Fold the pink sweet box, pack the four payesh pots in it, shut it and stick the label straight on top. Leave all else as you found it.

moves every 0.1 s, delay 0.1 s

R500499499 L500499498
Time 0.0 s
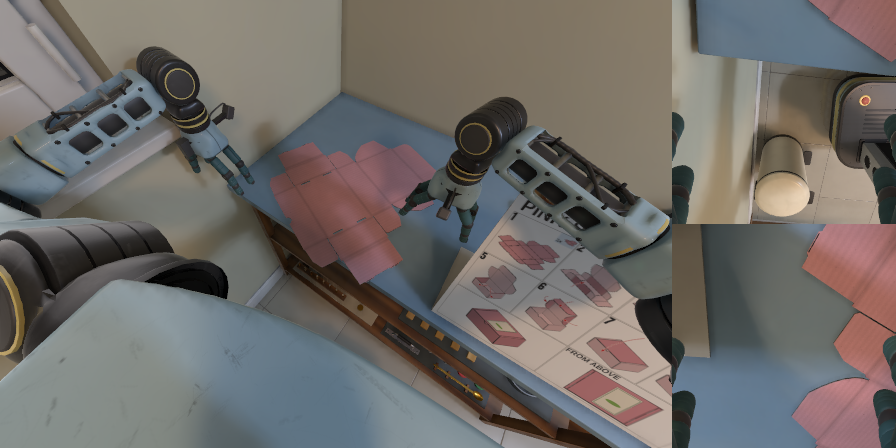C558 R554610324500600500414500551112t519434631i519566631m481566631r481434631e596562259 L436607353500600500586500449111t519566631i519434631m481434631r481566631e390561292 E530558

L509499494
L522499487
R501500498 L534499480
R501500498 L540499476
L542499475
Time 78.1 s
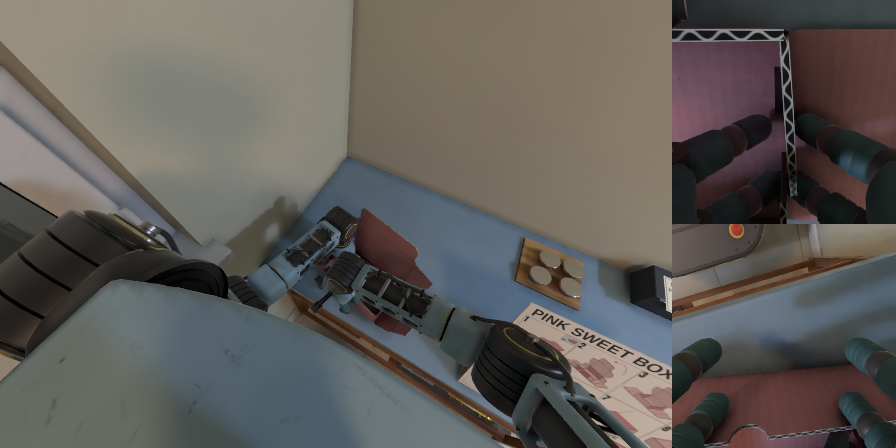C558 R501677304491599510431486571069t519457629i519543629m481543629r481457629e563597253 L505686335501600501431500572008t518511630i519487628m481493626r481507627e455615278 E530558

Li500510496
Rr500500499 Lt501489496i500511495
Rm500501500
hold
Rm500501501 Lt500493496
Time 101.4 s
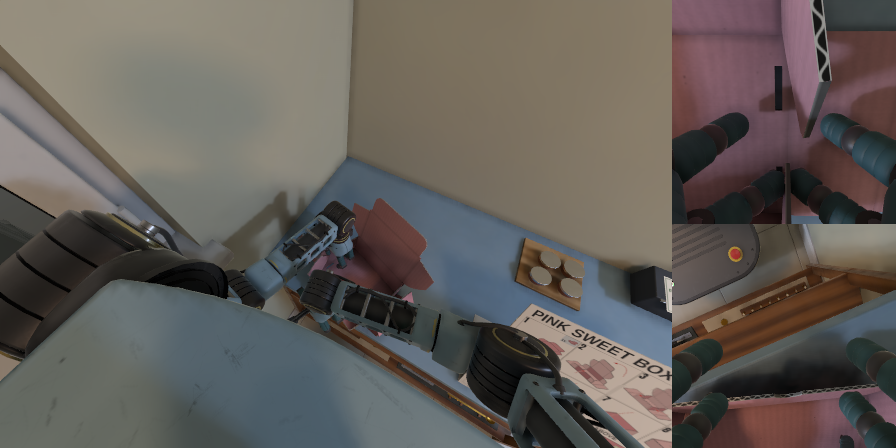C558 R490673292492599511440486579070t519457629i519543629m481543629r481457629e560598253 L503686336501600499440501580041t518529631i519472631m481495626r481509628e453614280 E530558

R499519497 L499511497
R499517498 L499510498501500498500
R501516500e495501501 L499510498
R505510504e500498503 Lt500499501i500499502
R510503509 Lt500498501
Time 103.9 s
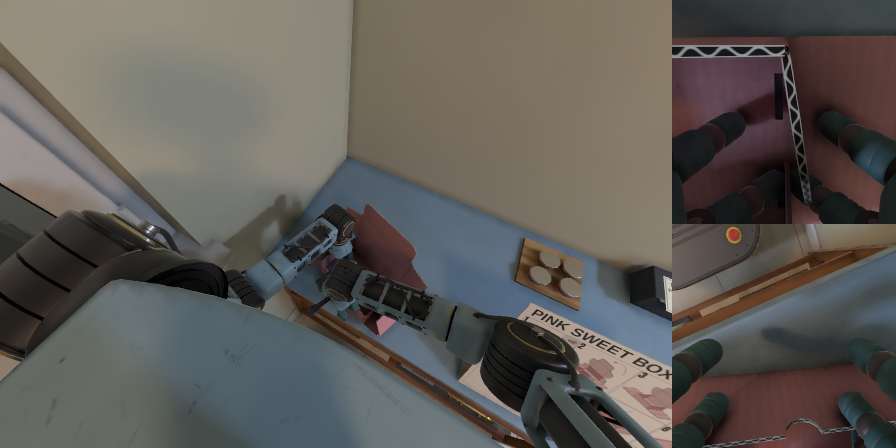C558 R501677301492599511440486579070t519457629i519543629m481542629r481457629e565595255 L503687336500600500440499580041t519527632i519470632m481495626r481509628e454614281 E530558

Lt499487500i500506502
Lt499491500i500504501
Rr500501499 Lt500499501i500501500
Lt500503502i500498501
Li500497501
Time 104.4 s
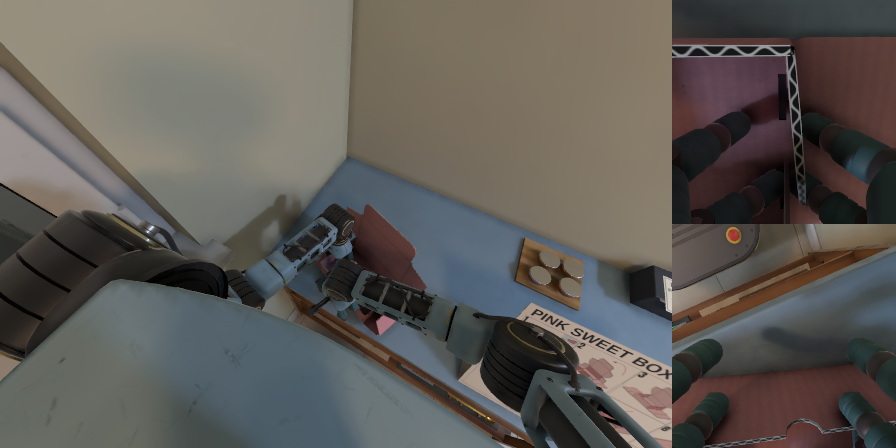C558 R501677301492599511440486579070t519457629i519543629m481543629r481457629e565595255 L503687336500600499440501580027t518516632i519473633m481495626r481509628e454614281 E530558

Rr500501500
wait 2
L500503498
L500500498
hold
Rm500502500 L500500498t500500501i500499501
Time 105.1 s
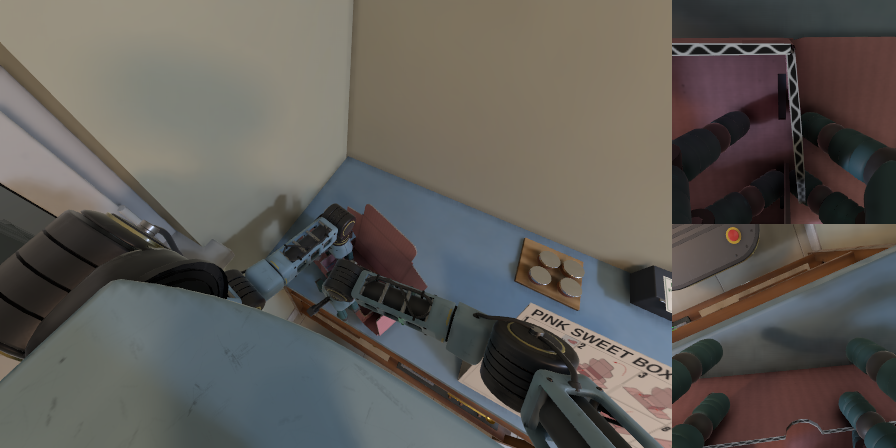C558 R501677301492599511440486579070t519457629i519543629m481543629r481458629e565595255 L503687336500600499440500580028t519516633i519472633m481495626r481509628e454614281 E530558

Lt500496500
Lt499493499i500501500
Rr500500501 Lt499491499
hold
Li500502500
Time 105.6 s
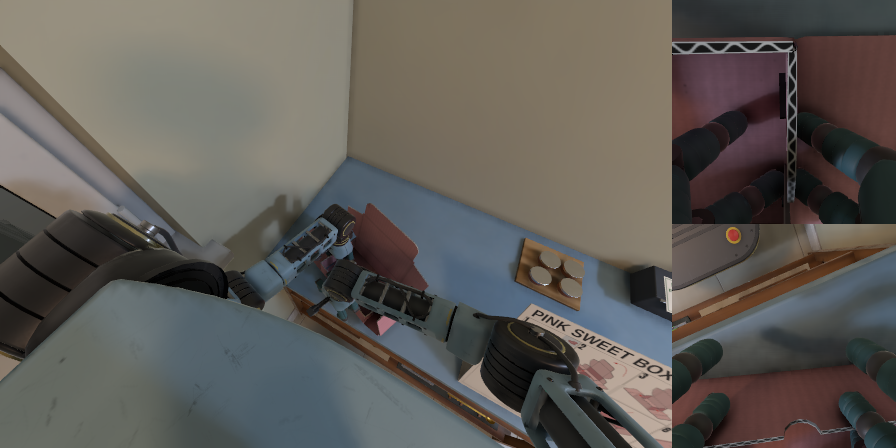C558 R501677300492599511440486579070t519457629i519543629m481543629r481458629e565595254 L503687335500600499440501580023t518511633i519471634m481495626r481509628e453614280 E530558

Lt501496497i500505499
Li500512499
Li500511498
Rr500500499
hold
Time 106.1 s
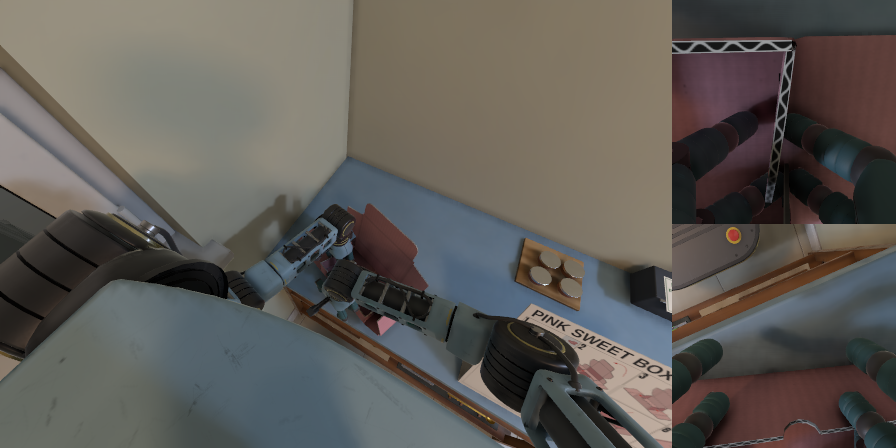C558 R501677300492599511440486579070t519457629i519543629m481543629r481457630e565595254 L503687335500600499440501580009t519505630i519479633m481495626r481509628e453614280 E530558

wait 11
Rm500503500
hold
L500498499
L500497499
hold
hold
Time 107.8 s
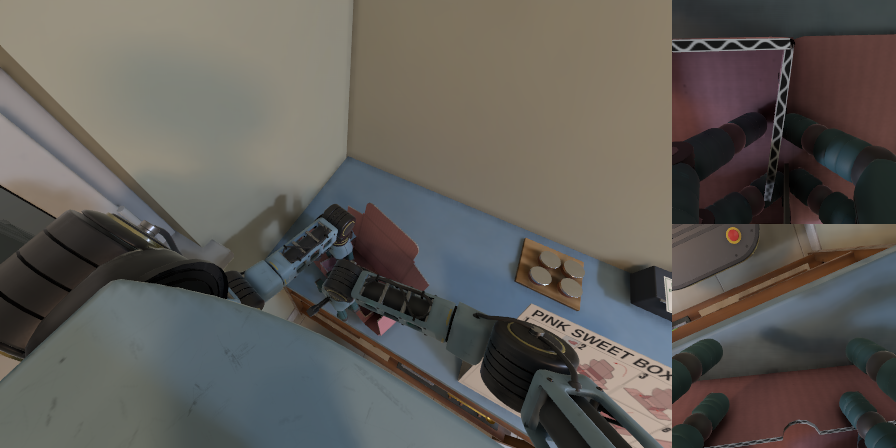C558 R501678300492599511440486579070t519457629i519543629m481543629r481457629e565595254 L503687335500600499440501580006t519505630i519482632m481495626r481509628e453614280 E530558

hold
Li500508500
Li500512496
Li500512496
Lt500499499i500512495
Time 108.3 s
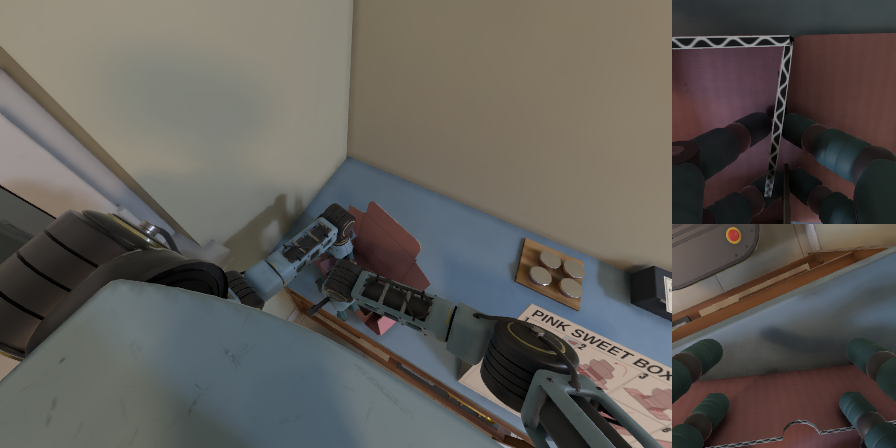C558 R501678300492599511440486579070t519457629i519543629m481543629r481457629e565595254 L503686335500600499440501580001t519505630i519487631m481495626r481509628e453614280 E530558

Li500512495
Rm500502499 Lt500496498i500512495
Lt499494497i500512495
hold
Rm500502500
hold
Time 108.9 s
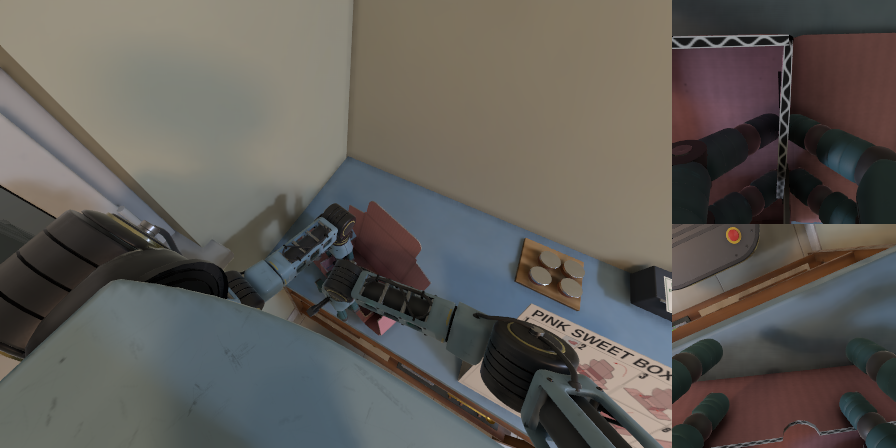C558 R501678300492599511440486579070t519457629i519543629m481543628r481457629e565595254 L503686335500600499440501580000t518506630i519492630m481495626r481509628e453614280 E530558

hold
Rt500508490i500485484m500486484r500515484 L499501498501499498500
R501498497501500501500t500515483i500485483m500485483 L499503498502497497500
R504490482504499503500i500487485m500487485r500513485 L499504498503497496500
R509480464509497507500t500509489i500493490m500492490r500507490 L499506498504498496500t501497500
R522476450514497511500t500503497i500499498m500499499r500501498 L500507498504500496500t501496499
R535477443517498514500t500503499i500494498m500494498r500505498e578497452 L500508498503500497500t502494499
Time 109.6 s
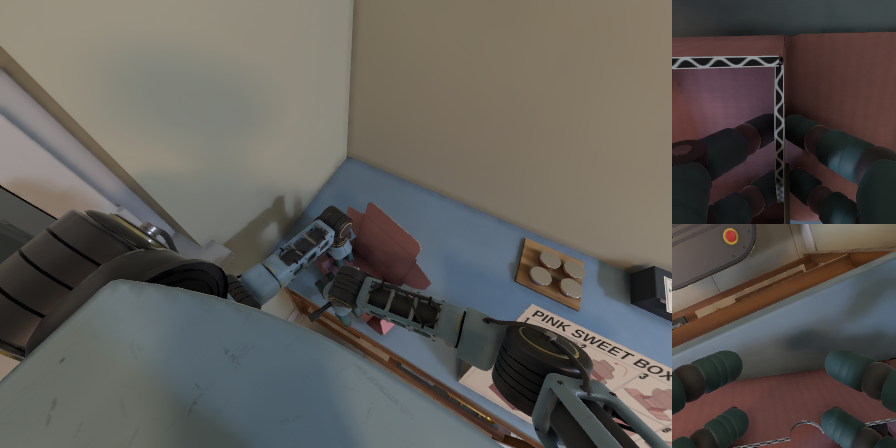C558 R502675296489598515439481577039t519472612i519528613m481528612r481473613e571596252 L503687335504600502438501578000t518506630i519492630m481495626r481509628e452615278 E530558

R546485443517500515500t500502498i500498498m500498498r500502498e579492438 L500509498t501491497
R553495446517500515500e572488426 L500510498t501489496
R558507452516500515500t500502498i500500498m500499498e561484419 L500511498500500499500t501487494
R561516459515500513500i500498499m500498499r500502499
R564522471513499511500t500505498i500494497m500494497r500506497
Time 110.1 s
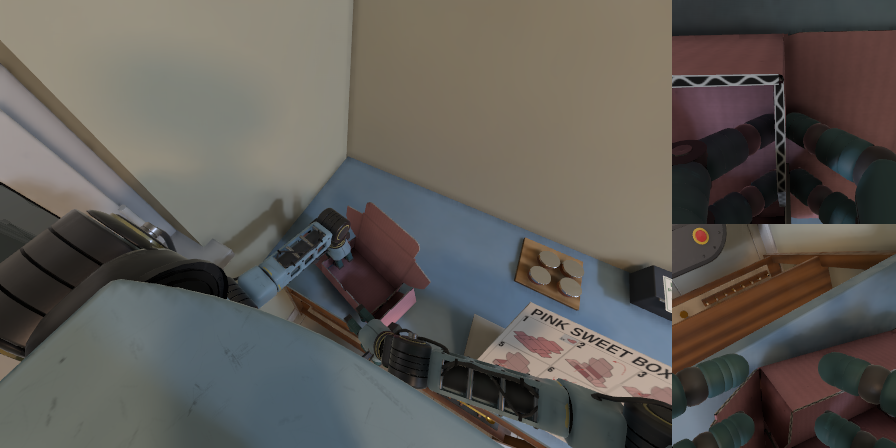C558 R520670276470587538445452568032t519476609i519525610m481524610r481476610e601593228 L503687337506600505438500578000t519506630i519492630m481495626r481509628e451615278 E530558

R565525485511499509500t500501500i500498500m500499500r500501500 Lt499498500
R561527506507499506500 L500510498t498497499
R553527524i500501501r500498501 Lt498496499
R534525534i500501500r500499500 Lt498494498
R515520535 Lt498492498
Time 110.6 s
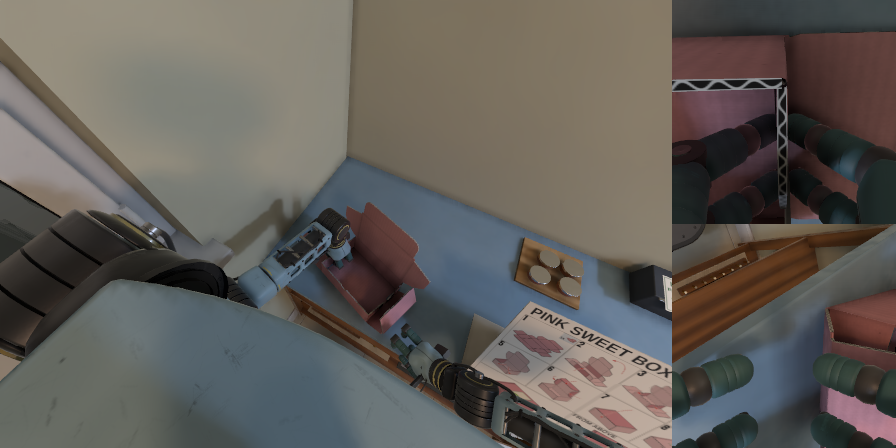C558 R544680273460577550452436560028t519478609i519522609m481522609r481478609e610587210 L503687337506600505438500578000t519506630i519492629m481495626r481509628e450615279 E530558

R502513525500500500500 Lt499490498
hold
hold
hold
hold
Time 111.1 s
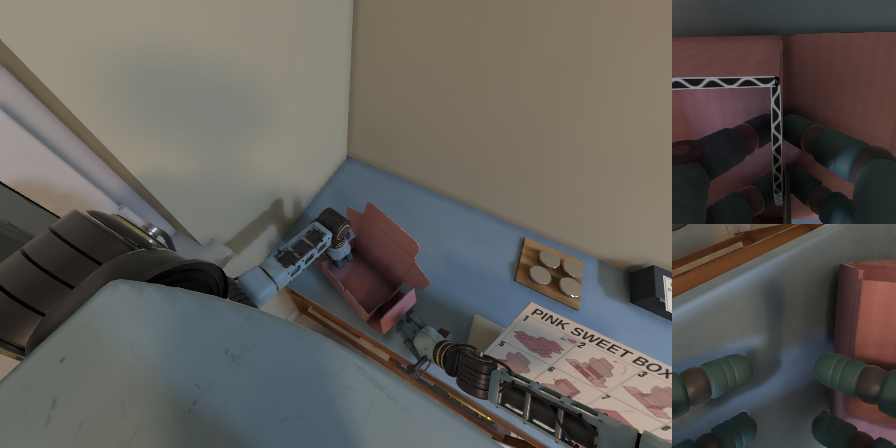C558 R548685281459577550452436560029t519478609i519522609m481523609r481477609e608589216 L503687337506600505438500578000t518504630i519491630m481495626r481509628e451615278 E530558

R500500501
hold
R500500502
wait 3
R499501507500499500500
R498500513500498500500
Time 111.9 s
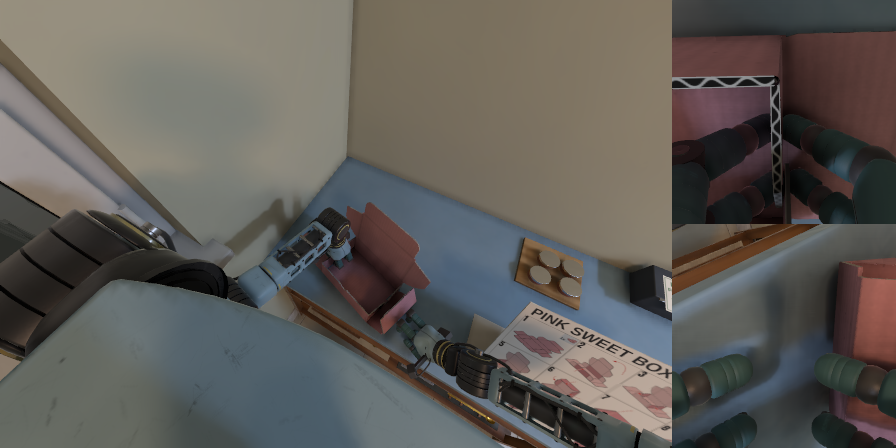C558 R548685282460577550452436560029t519478609i519522609m481523609r481477609e608589217 L503687337506600505438500578000t518504630i519491630m481495626r481509628e451615278 E530558

R495496516
R492491516498498499500
R489488515498499498500
R487488516497499497500
R486490517e496491528
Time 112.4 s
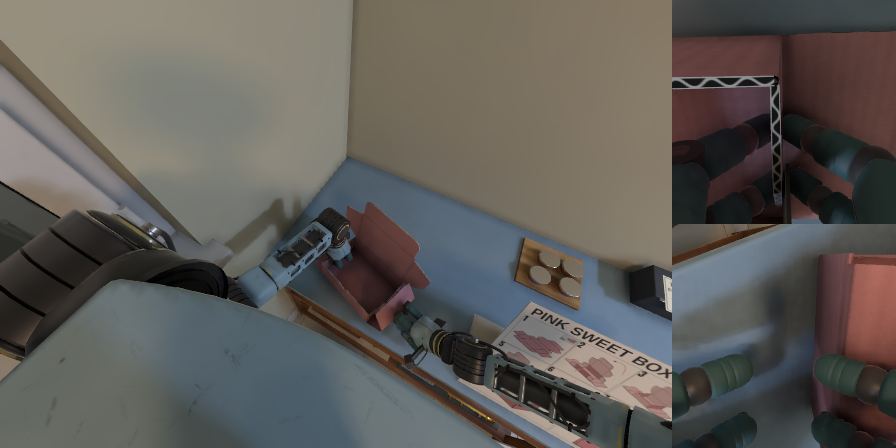C558 R546683287459577549450436559029t519478609i519522609m481523609r481477609e608587224 L503687337506600505438500578000t518504630i519491630m481495626r481509628e451615278 E530558

R485491518497500498500
R486494517497500498500
R487495515497500498500
R490494512498500498500
R492492509498500498500
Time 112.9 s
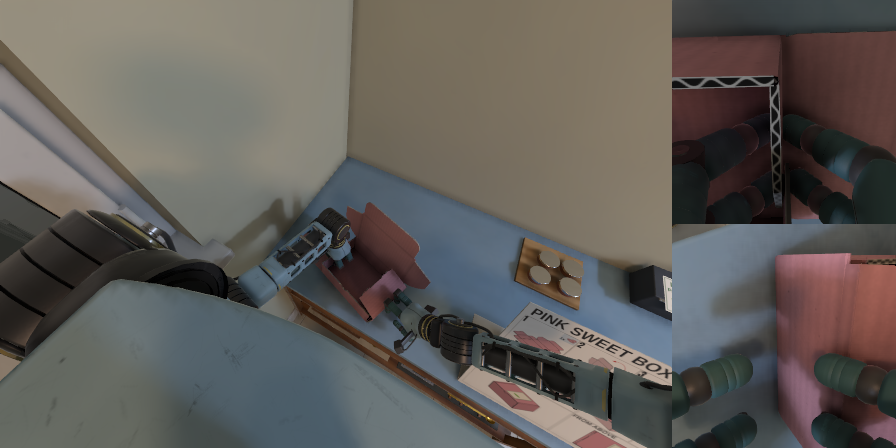C558 R541680293461580546448440561029t519478609i519522609m481522609r481477609e606584234 L503687337506600505438500578000t518504630i519491630m481495626r481509628e451615278 E530558

R494492508
R494493507
hold
Rm500501500
hold
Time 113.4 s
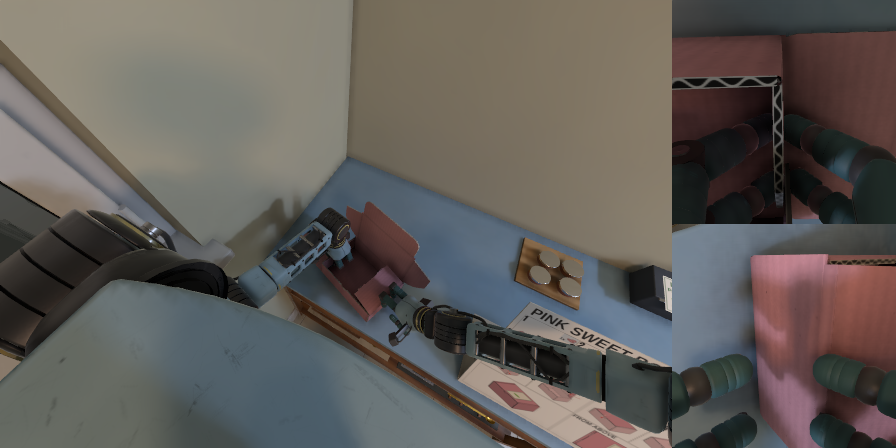C558 R538677296463581544447442562028t519478609i519521608m481521608r481477609e605581239 L503687337506600505438500578000t518504630i519491630m481495626r481509628e451615278 E530558

Ri500502501m500502501
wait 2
R495500508i500503502m500503502
R490500514
R487501518499499499500
R486504519497500498500i500506504m500506504
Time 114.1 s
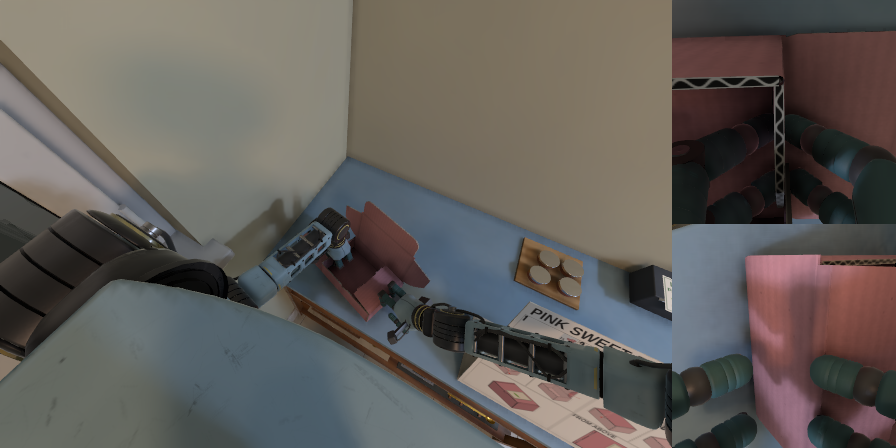C558 R537677297463581544447442562025t519478609i519519607m481519607r481477609e604581241 L502687337506600505438500578000t518504630i519491630m481495626r481509628e450615279 E530558

R487510516492500494500i500509506m500509506
R490515512486500488500i500511507m500511507 Lt501497498
R493519509480500482500i500514509m500513509e459481552 Lt502494495
R497523506476500478500i500515510m500515510e451489548 Lt502492494
R497529506473500476500i500517511m500516511e446505536 Lt501488492
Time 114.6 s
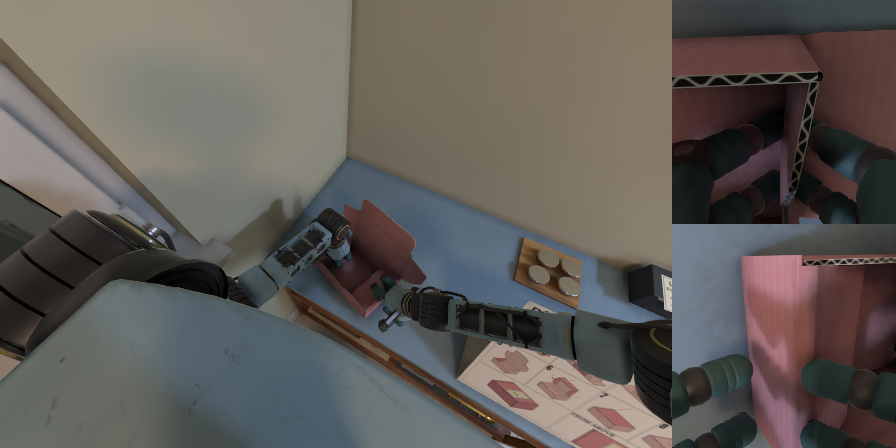C558 R534678301468587537443451566022t519477609i519516603m481516603r481477609e597576254 L502687338505600506438499578000t518508631i519494629m481495626r481509628e450615280 E530558

R498502505499500500500i500517511m500516511 L499502504499500500500t501483491
Ri500519512m500517512
Ri500519512m500518512
Ri500517509m500515509
R497504503i500515508m500514508
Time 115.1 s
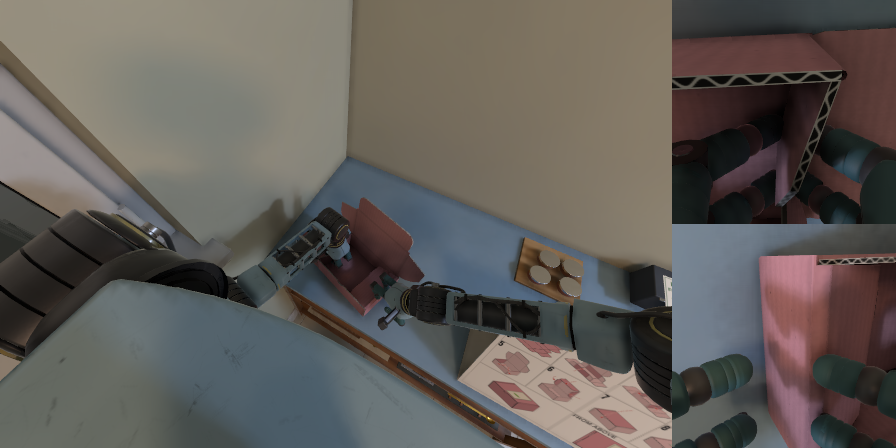C558 R535677300472590532441457569028t519477609i519522609m481523609r481477609e597574254 L502687337505600506438499578000t520507629i519493629m481495626r481510628e450615278 E530558

Rm500512507
R496504503m500511506
R495502505500499500500m500510505
R493501508500498500500i500511505m500509505e495503502
R491504510i500501501m500502501e491506504
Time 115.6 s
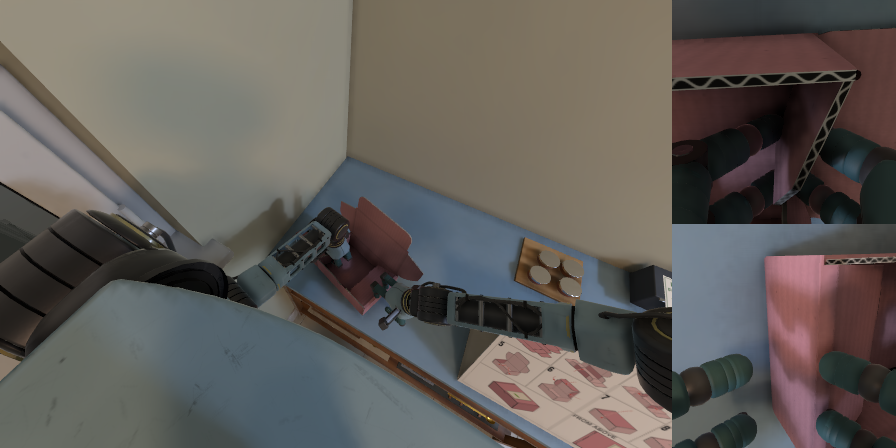C558 R535677301472590533441457568035t519477609i519528613m481528613r481477609e597574254 L502687337506600506438499578000t520507629i519493629m481495626r481510628e450615279 E530558

R491505509498499498500i500492495m500496498e487506507 Li500512495
R492511508494500494500i500490494m500494496e479506513
R493515507490500490500t500503499i500496500m500496500r500505498e472508516 Lt500485492
R495518505486500486500t500503498i500500502m500497500e467512515
R497519503482500484500t500504498i500501502m500497499r500506498e461514515
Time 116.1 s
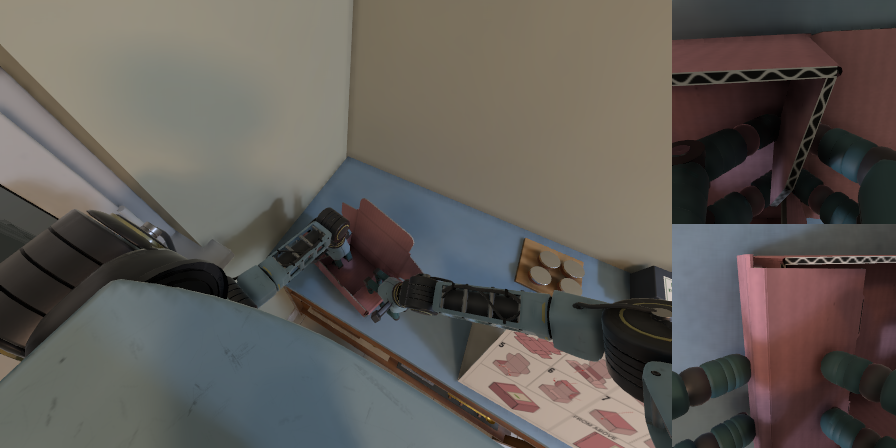C558 R532680304476593527438464570032t519478609i519525612m481528613r481478609e591577257 L502687337506600505438499578000t520506629i519492629m481495626r481510628e450615278 E530558

R498519500480500482500i500498499m500497498
R499517499480500482500t500502500i500497498m500497498
R498512498485500487500t500502500i500496498m500497499r500503499
Rt500503500i500496498m500496499r500504499
Rt500504499i500496498m500496498r500506498
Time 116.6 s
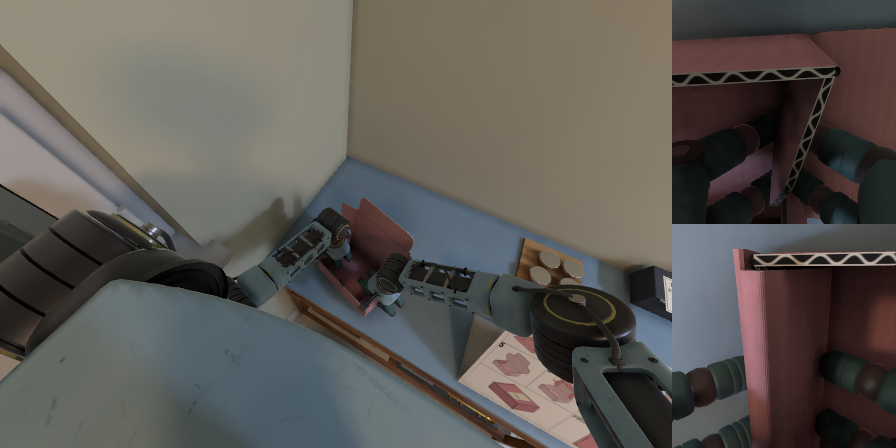C558 R533687304497600504434495575028t519481607i519525612m481525612r481482607e574582263 L502687337506600505438499578000t520506629i519492629m481495626r481510628e450615278 E530558

Ri500496498m500496498
Rt500507499i500495496m500495496r500510498
Rt500505499i500498497m500498497r500507499
Rt500503500i500501499m500501499r500504500
Ri500504501m500504501r500502500
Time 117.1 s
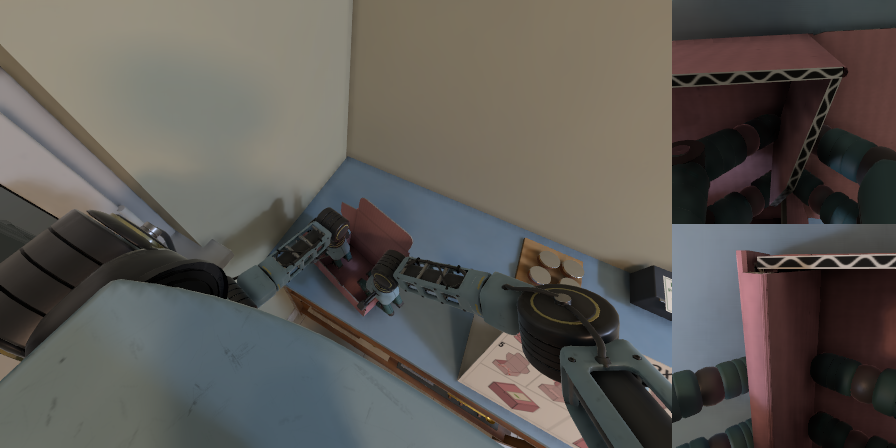C558 R533688304501600499434501575018t519486607i519520609m481520609r481486607e572583263 L502687337506600505438499578000t520506629i519492629m481495626r481510628e450615278 E530558

Rt500502499i500502501m500502501r500504499
R497503501t500506497i500495498m500495498r500509495
R497505500t500507496i500491496m500491496r500511494
R498506499t500508496i500490495m500490495r500512493
R499506498t500508497r500511495
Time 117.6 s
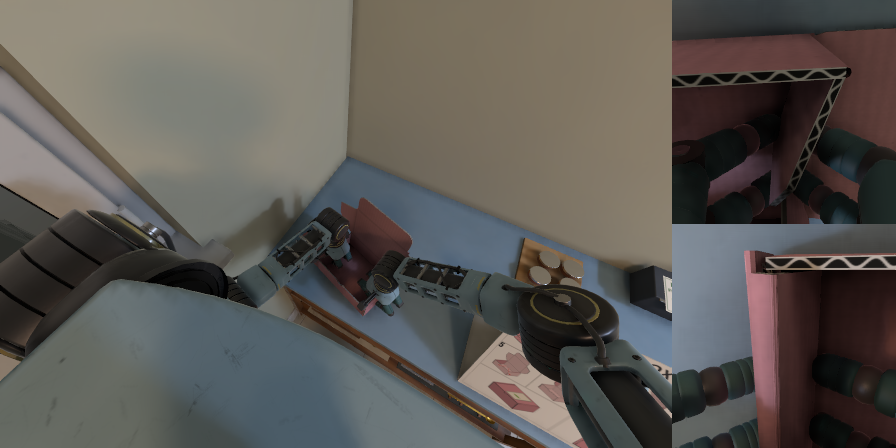C558 R533688304501600499434501575017t519487606i519521609m481521609r481487606e572583263 L502687337505600505438499578000t520506629i519492629m481495626r481510628e450615278 E530558

R499506499t500507496r500511495
R499505499m500496498
Rt500504498i500493494m500493494r500508498
hold
R497504501i500492494m500492494r500507498
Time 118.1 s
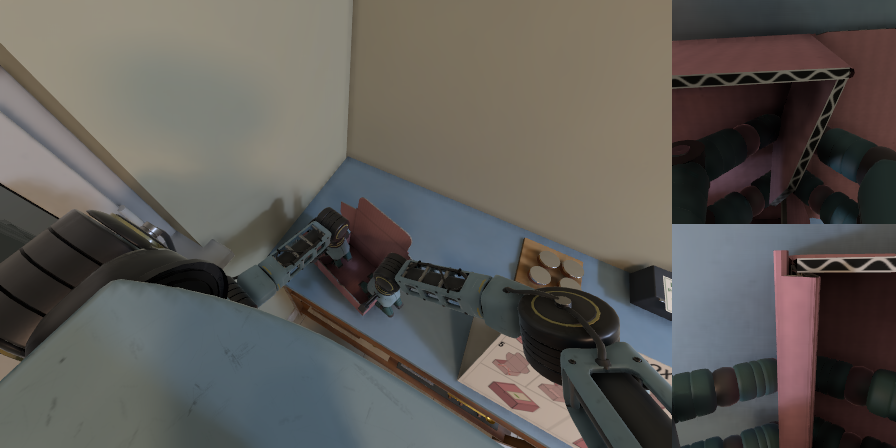C558 R534690303500600500434500575006t519493604i519515606m481515606r481494602e573584262 L502688337505600506438499578000t520506629i519492629m481495626r481510628e450615278 E530558

Rt500504498r500508497
Rm500492494
hold
hold
hold
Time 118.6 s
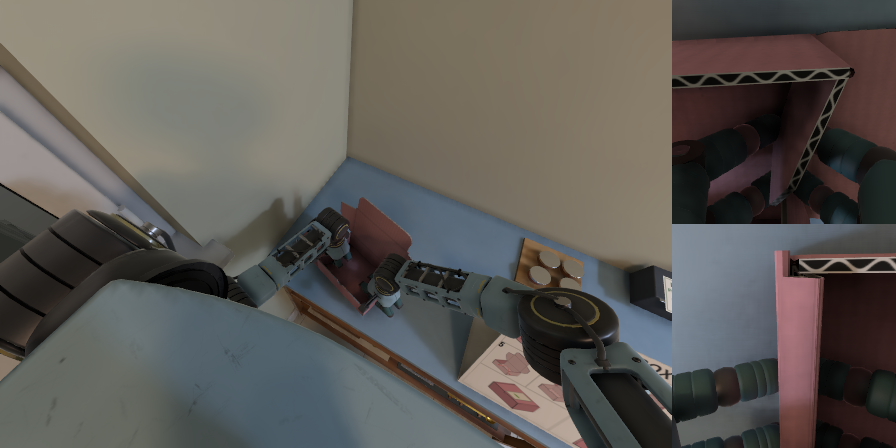C558 R534690303500600500434501575004t519494604i519514605m481514605r481494601e573584262 L502688337505600506438499578000t520506629i519492629m481495626r481510628e450615278 E530558

hold
R496504502t500503499i500495496m500495496r500505499
R495505503t500501500i500498499m500498499r500501500
R495507503499499499500t500499500i500501500m500501500r500499500e488510497
R496510503498499497500t500498500i500502500m500502500r500498500e483513495
R496513502496500495500e476516495
R497513502494500494500r500501500e470515495
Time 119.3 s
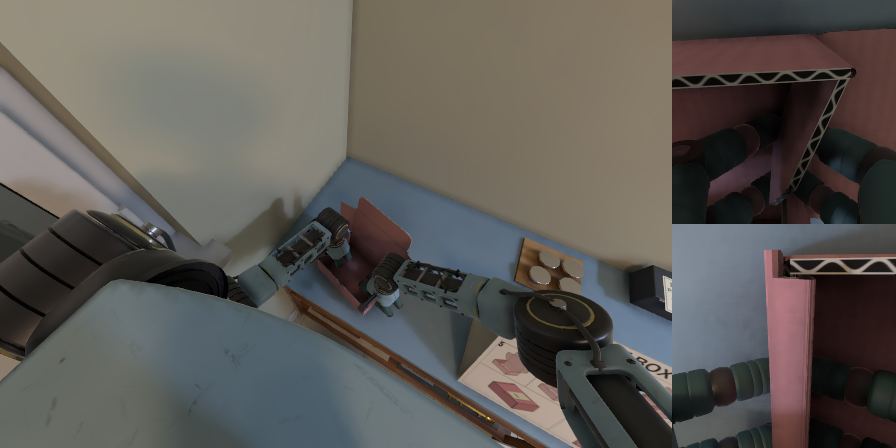C558 R533691303501600499433502575008t519491605i519515605m481515605r481491602e571586262 L502688337505600506438499578000t520506629i519492629m481495626r481510628e450615279 E530558

R498513501495500495500e470515494
R498513500496500496500t500503498r500504499e472514494
R498513500
Rt500504498r500505499
Rr500506499
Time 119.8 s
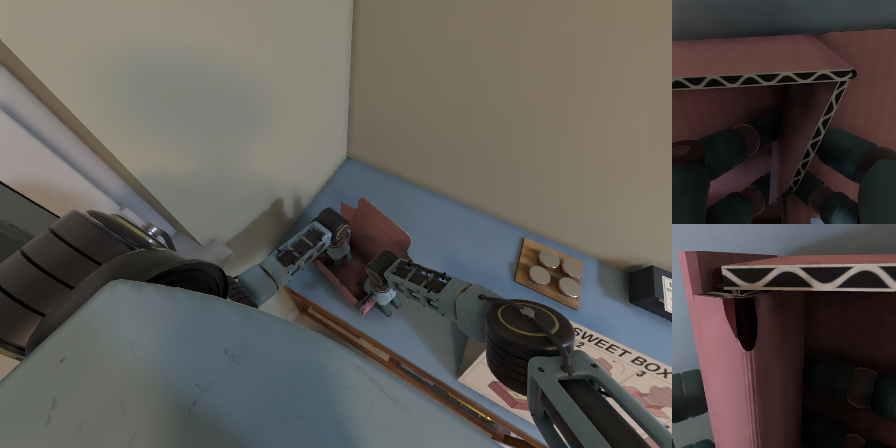C558 R533694304506600493434510575011t519489605i519516605m481516605r481489602e564590261 L502688338505600506438499578000t520506629i519492629m481495626r481510628e451615279 E530558

Rt500505497
Ri500501502r500507499
Rt500506497m500501502
Rt500506496r500508498
hold
Rt500506496r500508498 Lt500514502i500495499m500493501r500505499
Rr500509497 Lm500494500
Rt500507495m500501502 Lt500513502m500495499r500505499
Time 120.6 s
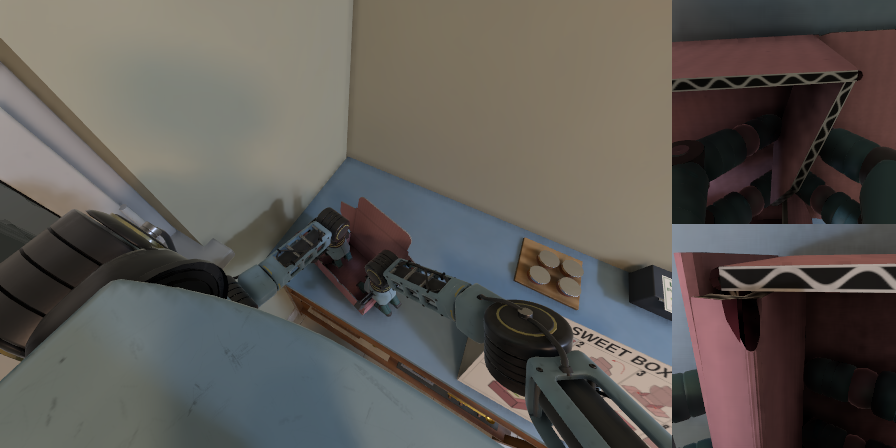C558 R533694304507600493434510575010t519490605i519516605m481516605r481490603e563590261 L502688338506600506438499578002t520510629i519491628m481493626r481512628e451615279 E530558

Ri500501503 Lt500515502i500495499m500494500r500505499
Rm500501503r500508497 Lt500517502i500493500m500492501r500507500
Rr500508496 Lt500518502i500492501m500491502r500508501
Lt500521503i500491501m500491502r500509501
Rm500500503 Lt500523503i500491501m500491502r500509501
